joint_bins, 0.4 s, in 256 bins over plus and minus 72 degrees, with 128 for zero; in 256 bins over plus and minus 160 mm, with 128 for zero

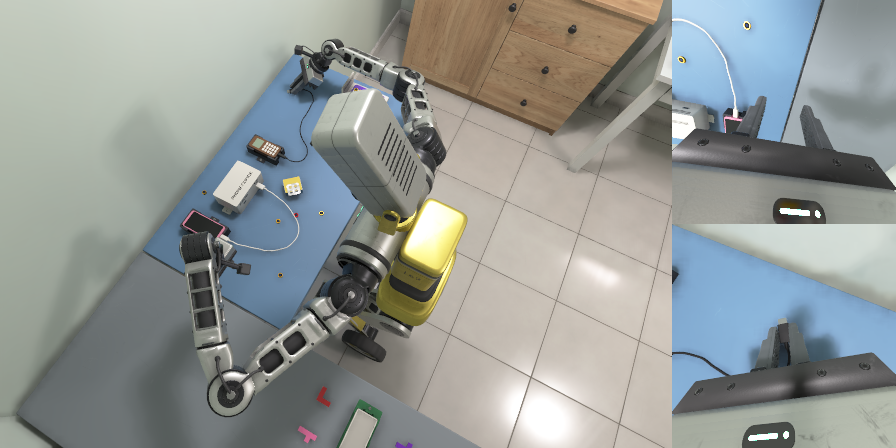R joints 53 58 -49 62 -77 59 -53, 588 -407 16, 52 45 -73, 65 -76 0, 15. L joints 108 72 -88 120 -76 103 -131, 351 300 169, 0 0 -100, 0 100 0, 49. Torso joints 318. Base. Camera -25 397 1151, 18 -34 -92, -88 -48 0

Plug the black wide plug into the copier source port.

131 130 128 131 127 131 132 0 128 128 128 128 128 128 128 113 128 128 128 128
